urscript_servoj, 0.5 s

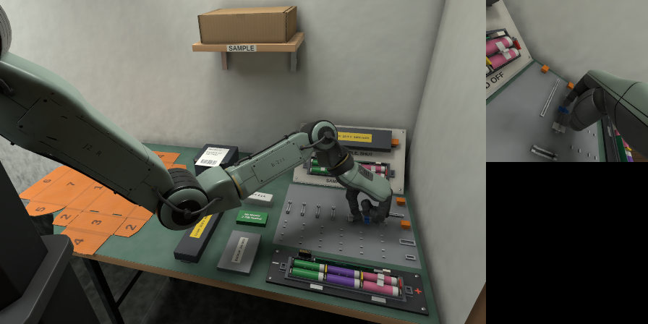R joints 68 28 76 -29 -76 48, 249 -655 24, -2 -5 -100, -43 -90 6, 10, tips 20 35 149, 21 77 151, 8 52 90, -13 48 80. Torso joints 628. Base. Camera -344 -315 578, 86 -4 -51, -9 -99 -6
servoj([1.1897, 0.4878, 1.3230, -0.5113, -1.3230, 0.8328])
rq_move(233)
set_thumb([0.020, 0.035, 0.149])
set_index([0.021, 0.077, 0.151])
set_middle([0.008, 0.052, 0.090])
set_ring([-0.013, 0.048, 0.080])
set_torso([0.628])
set_base([0.000, 0.000, 0.0000])

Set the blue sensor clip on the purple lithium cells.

rq_move(255)
set_thumb([0.020, 0.045, 0.149])
set_index([0.022, 0.069, 0.150])
